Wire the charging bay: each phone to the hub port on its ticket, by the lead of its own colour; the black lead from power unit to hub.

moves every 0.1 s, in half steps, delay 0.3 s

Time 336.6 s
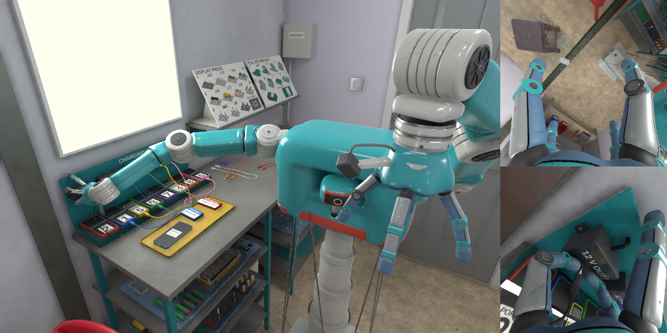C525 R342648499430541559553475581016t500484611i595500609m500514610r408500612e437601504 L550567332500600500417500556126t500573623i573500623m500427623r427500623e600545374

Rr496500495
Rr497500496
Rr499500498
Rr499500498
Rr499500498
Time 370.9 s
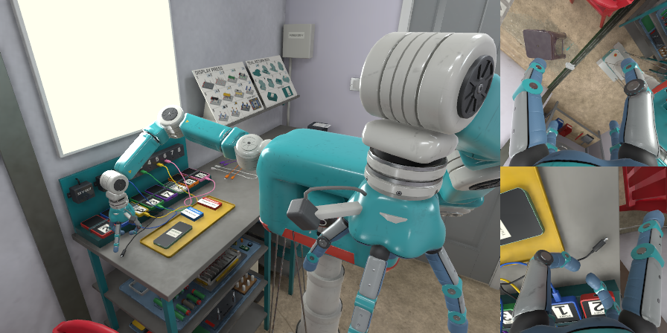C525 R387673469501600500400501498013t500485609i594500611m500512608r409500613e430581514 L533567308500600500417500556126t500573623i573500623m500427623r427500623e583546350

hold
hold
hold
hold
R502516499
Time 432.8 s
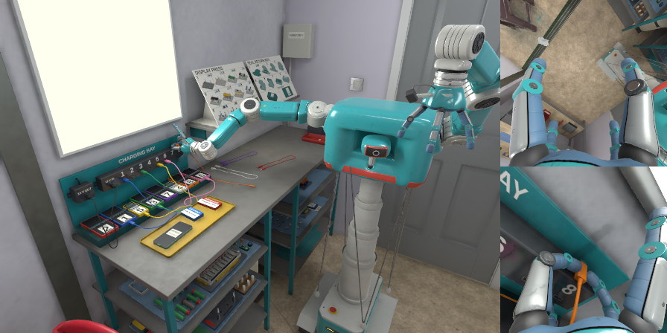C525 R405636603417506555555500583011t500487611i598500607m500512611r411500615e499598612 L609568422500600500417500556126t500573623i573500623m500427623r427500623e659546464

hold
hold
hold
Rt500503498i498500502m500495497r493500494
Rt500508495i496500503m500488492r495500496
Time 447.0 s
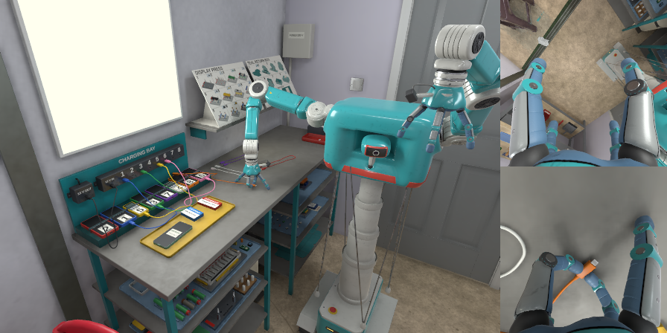C525 R500689588502600499457500409007t500490610i587500616m500510610r406500611e510580634 L609567422500600500417500556126t500573623i573500623m500427623r427500623e659546463

hold
hold
hold
hold
hold
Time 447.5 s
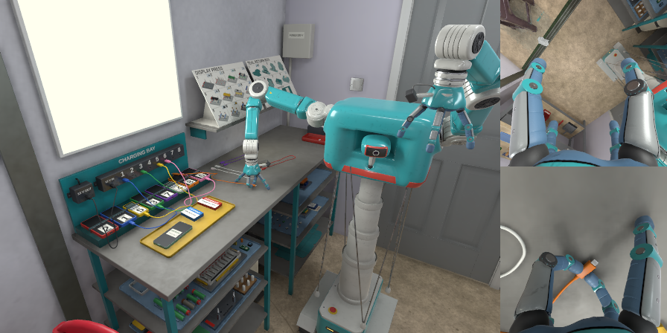C525 R500689588502600499457500409007t500490610i587500616m500510610r407500611e510580634 L609567422500600500417500556126t500573623i573500623m500427623r427500623e659546463

hold
hold
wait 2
R498492501
R500480500
R499460498i494500503m500483486r505500504
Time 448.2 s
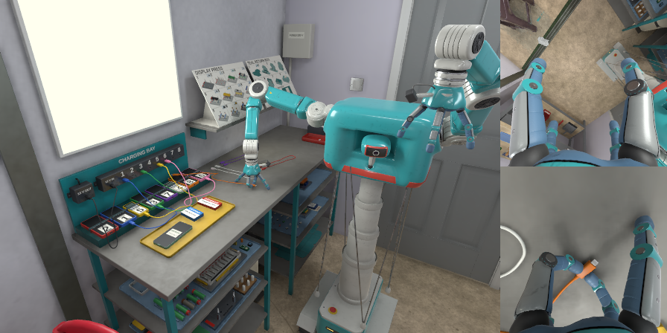C525 R500689588502600499457500409007t500490610i587500616m500510610r407500611e510580634 L609567422500600500417500556126t500573623i573500623m500427623r427500623e659546463

R498440494i495500503r506500504
R497418490498502501500
R493398485497506503500i496500502r504500503
R494384481494514505500i498500501r505500503e546464535
R499376477488524508500e552470539
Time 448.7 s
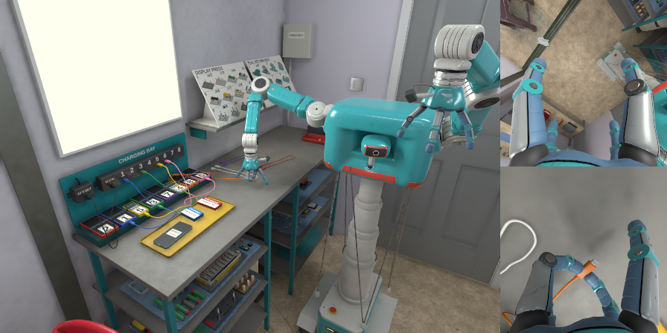C525 R499679587502600499457500410007t500490610i580500620m500510610r414500616e513576637 L609567422500600500417500556126t500573623i573500623m500427623r427500623e659546464

R503374473482538513500i498500500r501500501e559468541
R508372472479550521500r501500500e562472542
R512372471478558527500e557482536
R512376468478562527500i499500500r500500499
R511382470477562522500r502500501
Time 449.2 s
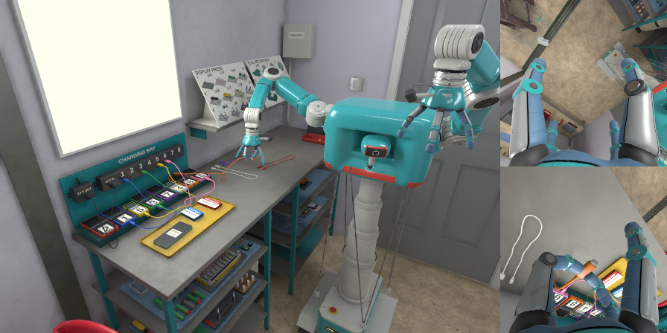C525 R498646580491599488438485423007t500490610i576500621m500510610r418500619e526566646 L609567422500600500417500556126t500573623i573500623m500427623r427500623e659546464

R508388472477560517500r504500502
R505398475474556507500
R502408475469550500500
R500412476462546499500
R500416479459542498500r502500501
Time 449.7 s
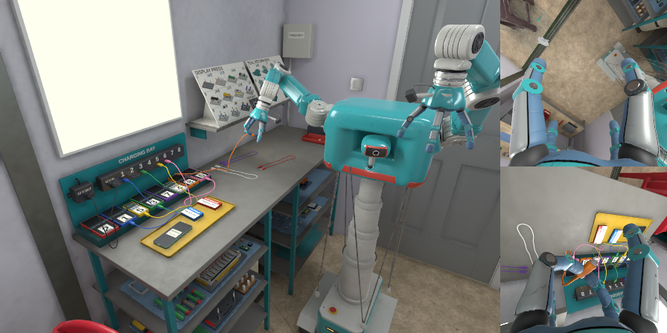C525 R500614572462591482413459473007t500490610i575500622m500510610r421500621e536562652 L609567422500600500417500556126t500573623i573500623m500427623r427500623e659546464

R499418480457542502500e498506501
R499420480458542507500
R499420477459540511500
R499420477461540515500
R500420482461538515500
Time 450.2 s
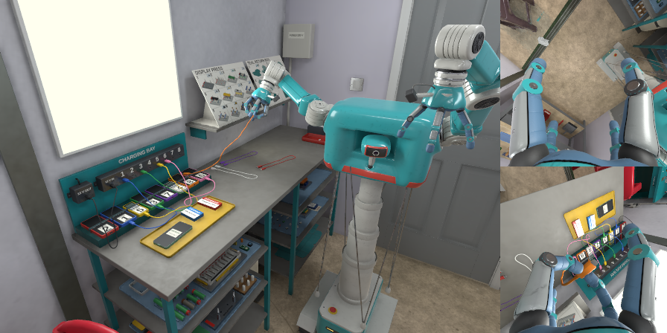C525 R500591565451581468413459527007t500490610i575500622m500510610r424500622e535563652 L609567422500600500417500556126t500573623i573500623m500427623r427500623e659546464

R503420485462534514500
R505420488462528511500
R506420489460524508500
R508422491460520508500e456512464
R508426493461516507500e426530435
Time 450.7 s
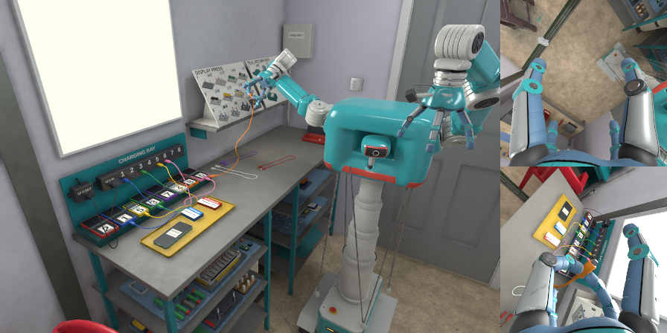C525 R499568559430560462435467568007t500490610i575500622m500510610r424500622e530562647 L609567422500600500417500556126t500573623i573500623m500427623r427500623e659546464

R506434495464516504500e411538408
R505440493468514506500e434520411
R506454495477512507500e467504444
R508466501484508506500e488494468
R505478503491504502500e494496484
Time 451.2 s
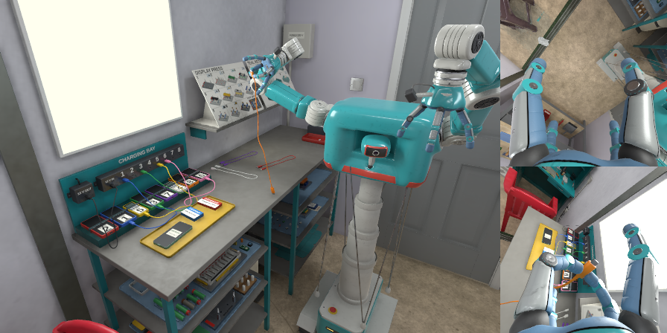C525 R501548557420541456449493586007t500490610i575500622m500510610r424500622e513568631 L609567422500600500417500556126t500573623i573500623m500427623r427500623e659546464

R501492502497502500500e498498494
hold
hold
hold
hold
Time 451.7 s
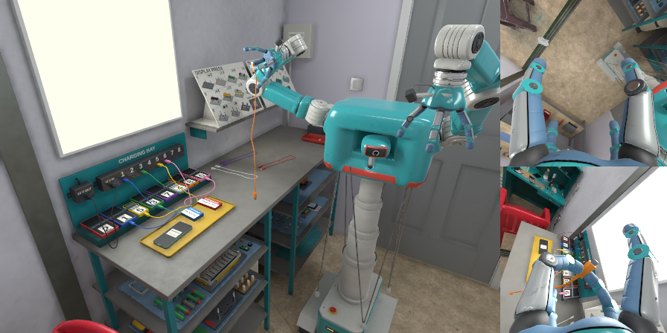C525 R501542556416534457454501589007t500490610i575500622m500510610r424500622e508568622 L609567422500600500417500556126t500573623i573500623m500427623r427500623e659546464

hold
R503498503
hold
hold
hold
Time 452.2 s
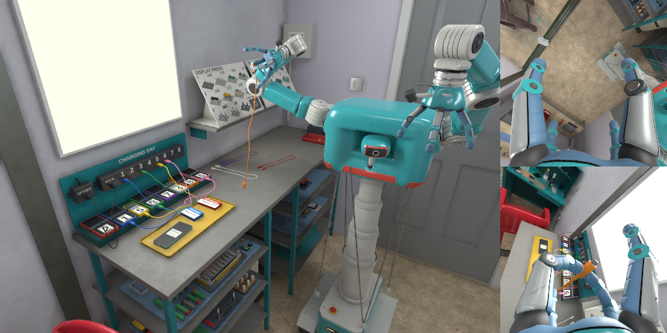C525 R501542556416534457454501589007t500490610i575500622m500510610r424500622e508568622 L609568422500600500417500556126t500573623i573500623m500427623r427500623e659546464

hold
hold
hold
hold
hold
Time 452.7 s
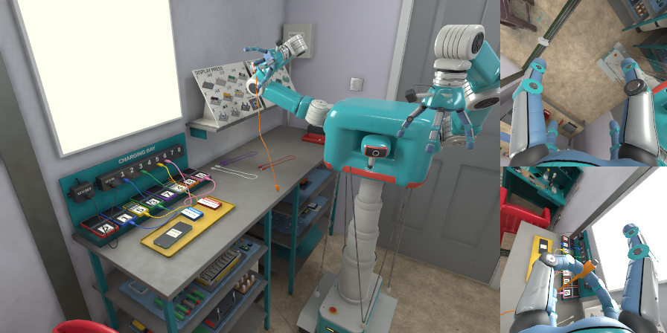C525 R502542556416534457454501589007t500490610i575500622m500510610r424500622e509568623 L609568422500600500417500556126t500573623i573500623m500427623r427500623e659546464

hold
hold
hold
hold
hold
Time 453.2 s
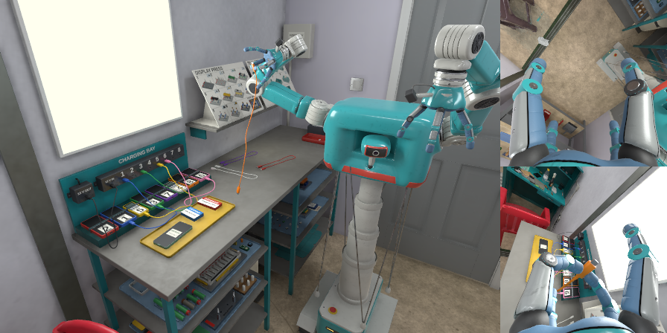C525 R502542556416534457454501589007t500490610i575500622m500510610r424500622e509568623 L609568422500600500417500556126t500573623i573500623m500427623r427500623e659546464

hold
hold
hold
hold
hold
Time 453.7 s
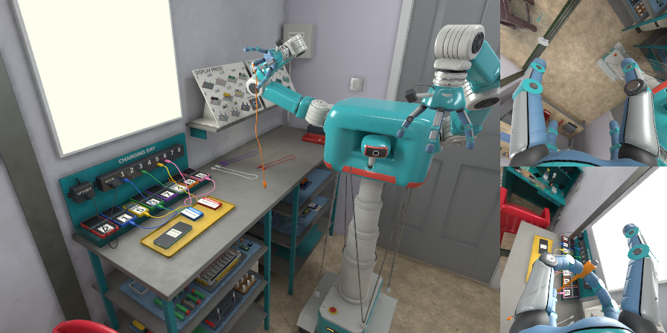C525 R502542556416534457454501589007t500490610i575500622m500510610r424500622e509568623 L609568422500600500417500556126t500573623i573500623m500427623r427500623e659546464

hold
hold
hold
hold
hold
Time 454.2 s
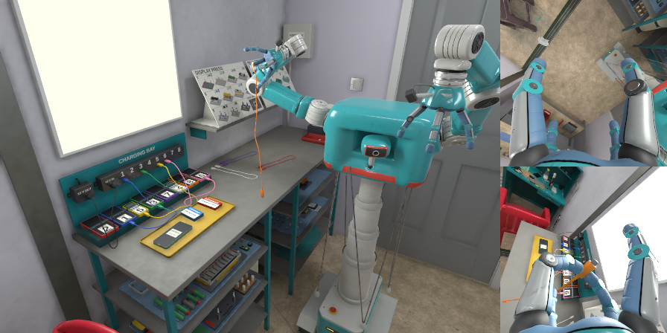C525 R502542556416534457454501589007t500490610i575500622m500510610r424500622e509568623 L609568422500600500417500556126t500573623i573500623m500427623r427500623e659546464

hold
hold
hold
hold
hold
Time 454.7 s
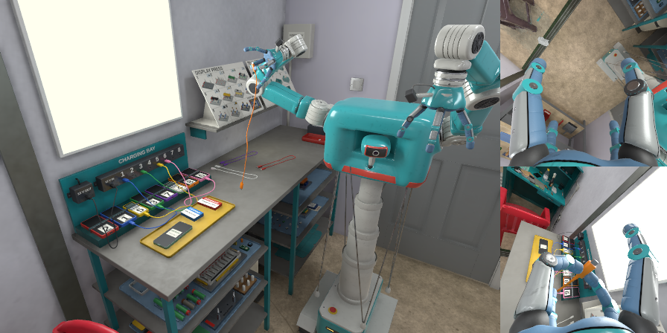C525 R502542556416534457454501589007t500490610i575500622m500510610r424500622e509568623 L609568422500600500417500556126t500573623i573500623m500427623r427500623e659546464

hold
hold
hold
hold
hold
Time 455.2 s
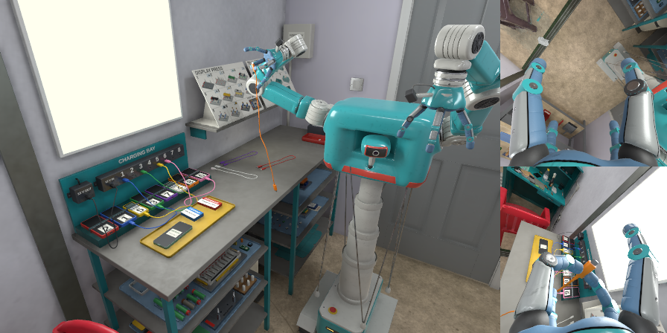C525 R502542556416534457454501589007t500490610i575500622m500510610r424500622e509568623 L609568422500600500417500556126t500573623i573500623m500427623r427500623e659546464

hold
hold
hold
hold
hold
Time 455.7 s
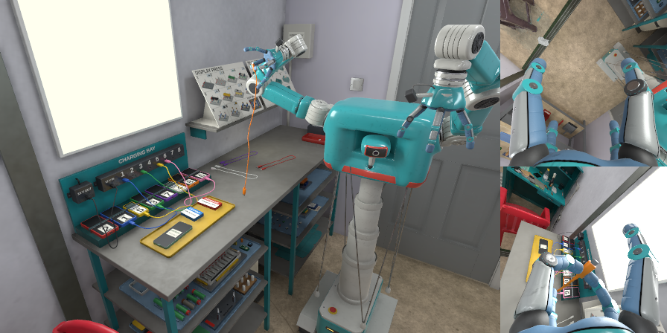C525 R502542556416534457454501589007t500490610i575500622m500510610r424500622e509568623 L609568422500600500417500556126t500573623i573500623m500427623r427500623e659546464

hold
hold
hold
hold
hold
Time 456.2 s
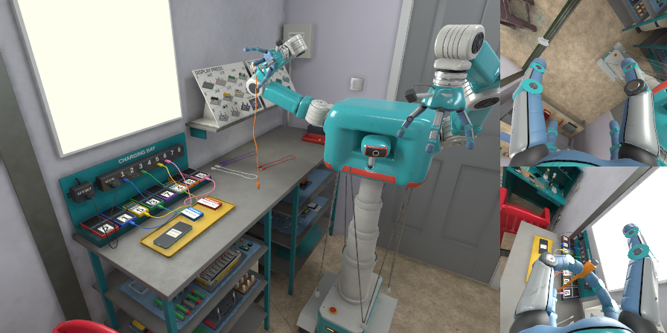C525 R502542556416534457454501589007t500490610i575500622m500510610r424500622e509568623 L609568422500600500417500556126t500573623i573500623m500427623r427500623e659546464

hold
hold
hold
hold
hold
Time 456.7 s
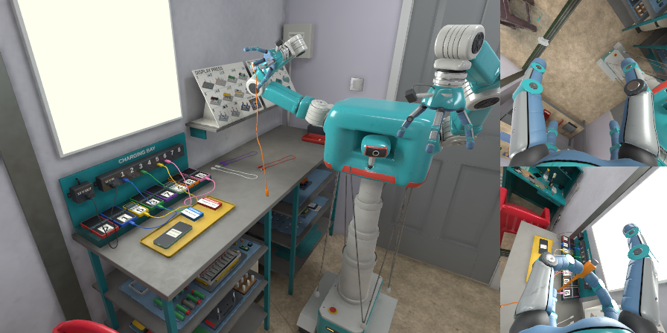C525 R502542556416534457454501589007t500490610i575500622m500510610r424500622e509568623 L609568422500600500417500556126t500573623i573500623m500427623r427500623e659546464

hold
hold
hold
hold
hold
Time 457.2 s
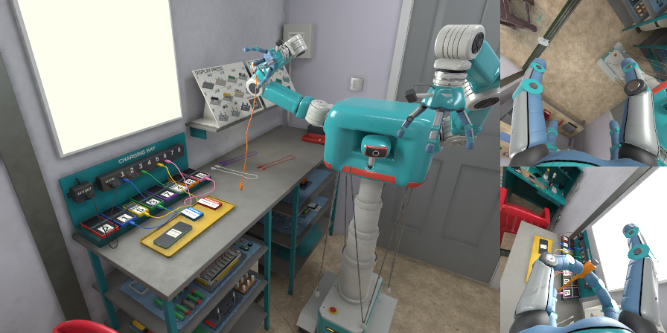C525 R502542556416534457454501589007t500490610i575500622m500510610r424500622e509568623 L609568422500600500417500556126t500573623i573500623m500427623r427500623e659546464

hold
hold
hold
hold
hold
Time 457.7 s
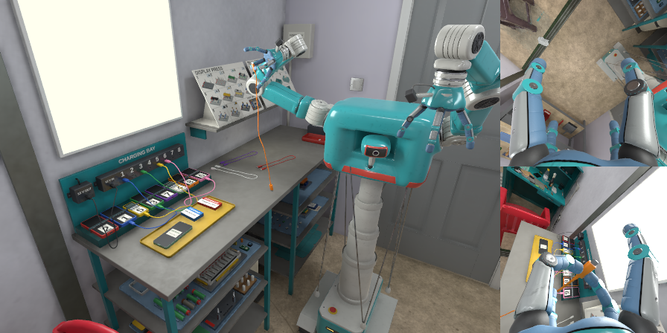C525 R502542556416534457454501589007t500490610i575500622m500510610r424500622e509568623 L609568422500600500417500556126t500573623i573500623m500427623r427500623e659546464

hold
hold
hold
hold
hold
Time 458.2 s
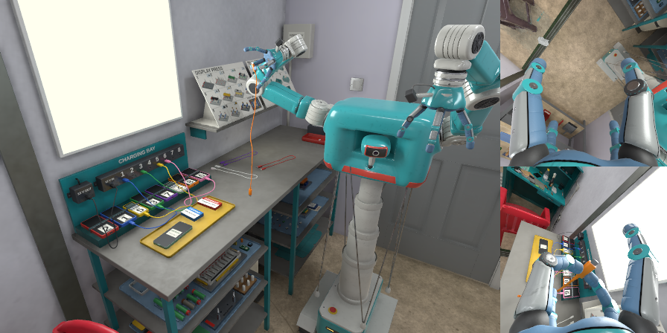C525 R502542556416534457454501589007t500490610i575500622m500510610r424500622e509568623 L609568422500600500417500556126t500573623i573500623m500427623r427500623e659546464

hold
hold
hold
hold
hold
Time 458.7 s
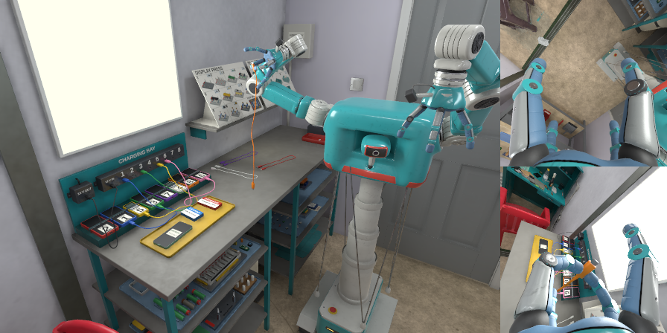C525 R502542556416534457454501589007t500490610i575500622m500510610r424500622e509568623 L609568422500600500417500556126t500573623i573500623m500427623r427500623e659546464

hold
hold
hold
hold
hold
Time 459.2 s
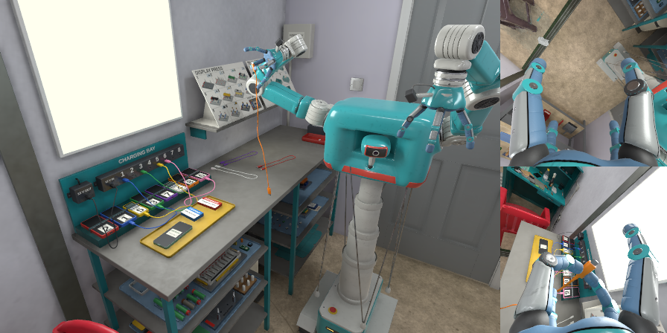C525 R502542556416534457454501589007t500490610i575500622m500510610r424500622e509568623 L609568422500600500417500556126t500573623i573500623m500427623r427500623e659546464

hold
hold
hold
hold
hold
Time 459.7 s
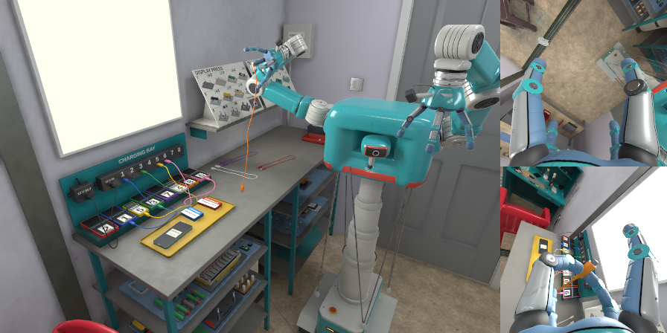C525 R502542556416534457454501589007t500490610i575500622m500510610r424500622e509568623 L609568422500600500417500556126t500573623i573500623m500427623r427500623e659546464

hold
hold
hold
R497498500
R493498501501502502500e507496515
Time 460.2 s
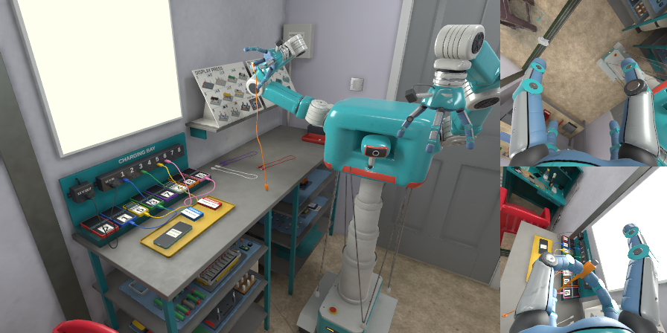C525 R502542556416534457454501589007t500490610i575500622m500510610r424500622e509568623 L609568422500600500417500556126t500573623i573500623m500427623r427500623e659546464

R490498501
R493498501
R496500501
hold
hold
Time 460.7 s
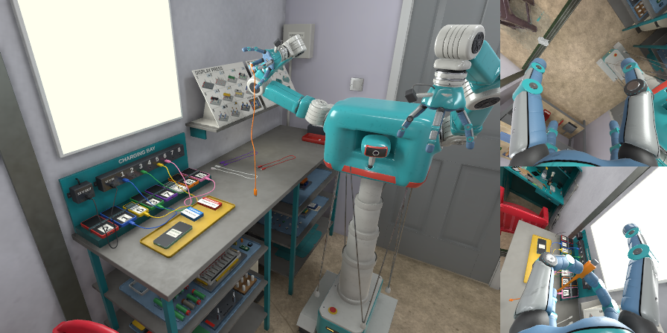C525 R500542556416534458455500589007t500490610i575500622m500510610r424500622e510567624 L609567422500600500417500556126t500573623i573500623m500427623r427500623e659545463

hold
hold
hold
hold
hold
